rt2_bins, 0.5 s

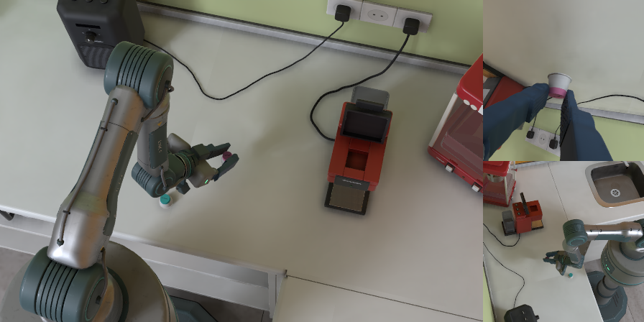R 509 -153 79, 61 -48 -63, 61 79 -1, 23. Camera -156 -433 1931, 33 12 -94, 24 -97 -4

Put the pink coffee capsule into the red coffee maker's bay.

0 129 123 133 128 128 127 255
